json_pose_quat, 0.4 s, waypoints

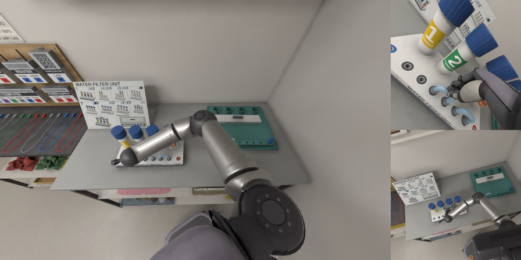R 516 13 87, 2 0 -100, 86 -51 2, 0, tips 12 35 105, 20 44 106, 5 45 105, -8 34 55. Base. Head -31 52. Camera 114 -40 694, 53 -32 -78, -51 -86 0
{"arm": {"position": [0.516, 0.013, 0.087], "rotation": [0.006, 0.870, 0.494, 0.011], "gripper": 0.000, "thumb": [0.012, 0.035, 0.105], "index": [0.020, 0.044, 0.106], "middle": [0.005, 0.045, 0.105], "ring": [-0.008, 0.034, 0.055]}, "base": [0.000, 0.000, 0.000], "head": [-0.538, 0.901]}

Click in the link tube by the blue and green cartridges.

{"arm": {"position": [0.515, 0.013, 0.071], "rotation": [0.004, 0.869, 0.494, 0.008], "thumb": [0.014, 0.042, 0.102], "index": [0.019, 0.041, 0.105], "middle": [0.005, 0.042, 0.104], "ring": [-0.008, 0.034, 0.052]}}
